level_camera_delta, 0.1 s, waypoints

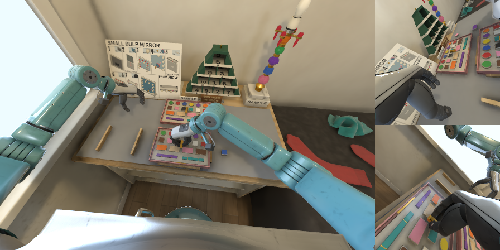R -28 512 272, -2 100 3, -99 -2 14, 7, tips 15 34 124, 22 55 125, 5 56 125. L -247 449 440, 0 100 0, -72 0 -70, 60, tips 15 -10 124, 21 -84 125, 4 -84 125. Base. Head 4 54. Camera 1330, 0 81 59, 100 0 0

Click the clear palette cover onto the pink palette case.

R500506502499500500493t502517495i498487495m500495498 L500500500501501499499t500500500i500500500m500500500 B500500500 E501499
